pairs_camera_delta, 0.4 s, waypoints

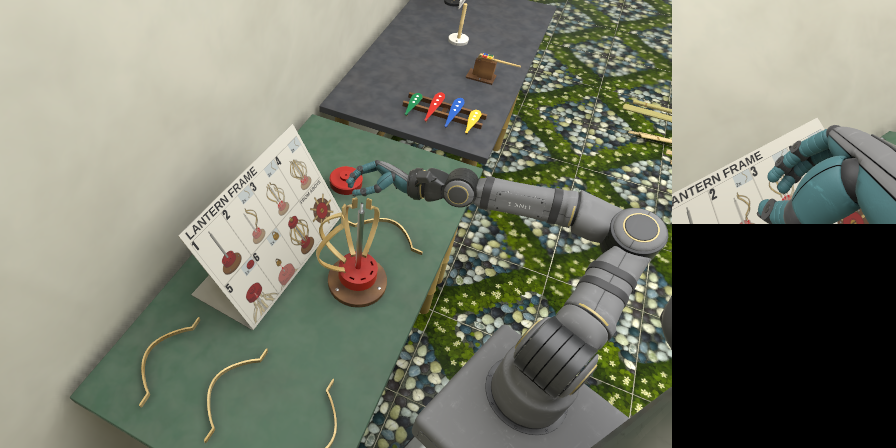R 40 -77 1045, -90 43 5, -34 -76 55, 15, tips 13 26 104, 20 53 105, 6 53 106. Base. Camera 1066, 0 -64 -77

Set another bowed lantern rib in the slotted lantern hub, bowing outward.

position x=-26 y=+17 z=-22 rotation rx=+11.2 ry=+4.5 rz=-14.5 grip=-1 thumb thumb_x=+0 thumb_y=+0 thumb_z=+0 index index_x=+0 index_y=+0 index_z=+0 middle middle_x=+0 middle_y=+0 middle_z=+0 | base forward=+0 left=+0 turn_left=+0.0
